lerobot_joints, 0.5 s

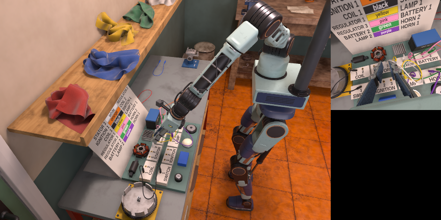R joints -69 51 -24 98 -22 17 76, 497 401 912, 51 0 -86, 0 -100 1, 22. Torso joints 435. Base. Camera 244 1104 1721, 21 -72 -66, -97 -25 -3
{"j1.pos": -69.0, "j2.pos": 51.2, "j3.pos": -24.3, "j4.pos": 97.6, "j5.pos": -22.0, "j6.pos": 17.3, "j7.pos": 76.1, "grip.pos": 16, "t1.pos": 435.0, "forward.pos": 0.0, "left.pos": 0.0, "turn_left.pos": 0.0}

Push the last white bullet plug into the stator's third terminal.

{"j1.pos": -57.4, "j2.pos": 33.4, "j3.pos": -19.4, "j4.pos": 117.7, "j5.pos": -32.5, "j6.pos": 7.5, "j7.pos": 54.8, "grip.pos": 30, "t1.pos": 434.9, "forward.pos": 0.0, "left.pos": 0.0, "turn_left.pos": 0.0}
